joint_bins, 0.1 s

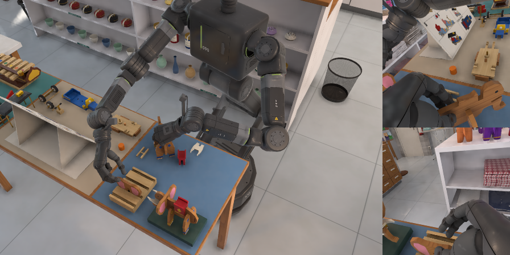R joints 64 4 -50 39 82 -44 13, 663 57 119, -15 69 -71, 98 22 0, 22, tips 15 28 125, 24 65 126, 6 65 125, -10 41 66, -21 39 60. L joints 40 35 -50 112 58 -63 28, 416 30 99, -19 -33 -92, -82 57 -3, 3, tips 16 -38 124, 25 -56 125, 6 -56 125, -10 -43 56, -22 -42 51. Torso joints 337. Base. Camera 994 720 1149, -49 -45 -74, -67 74 0

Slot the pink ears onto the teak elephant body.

126 126 130 123 129 130 122 57 128 128 128 128 128 128 128 128 128 128 128 128 128 128 128 128 128 128 128 128 128 128 0 128 129 129 128 128 128 128 127 128 128 128 128 128 128 128 128 128 128 128
